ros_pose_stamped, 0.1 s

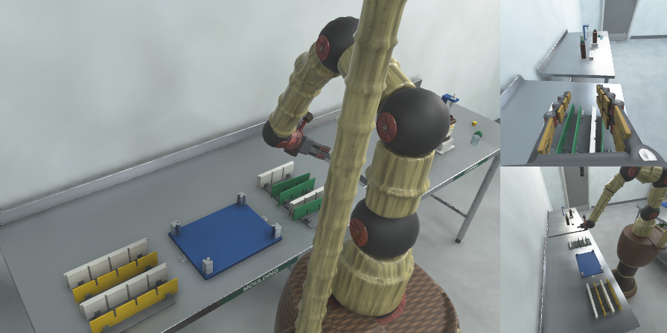R 586 -245 244, 30 -77 -56, -94 -34 -4, 56. Base. Camera -391 543 1052, 70 -39 -59, -44 -89 6
pose: {position: {x: 0.5857, y: -0.2448, z: 0.2443}, orientation: {x: 0.715, y: -0.517, z: 0.395, w: 0.256}}
gripper: {position: 0.0562}
base: {forward: 0.0000, left: 0.0000, turn_left: 0.000}

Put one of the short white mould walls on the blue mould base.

pose: {position: {x: 0.6363, y: -0.2328, z: 0.2164}, orientation: {x: 0.733, y: -0.547, z: 0.334, w: 0.228}}
gripper: {position: 0.0477}
